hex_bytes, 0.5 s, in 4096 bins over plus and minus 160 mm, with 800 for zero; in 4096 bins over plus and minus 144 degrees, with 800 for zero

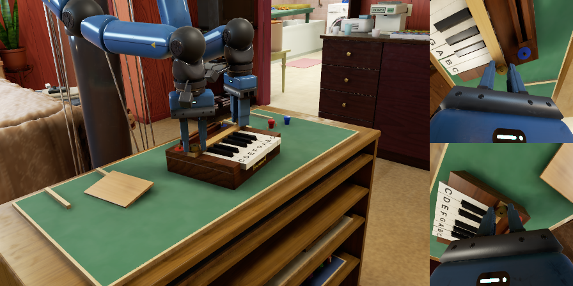R -62 329 793, 0 100 1, -99 0 -14, 28. L 54 330 960, 0 100 0, -42 0 91, 28. Base. Camera 423, -2 38 92, 100 5 0

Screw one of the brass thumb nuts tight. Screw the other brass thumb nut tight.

8008067FC80380174BFEB8037FE7FD8017FE4BBFEC800800800
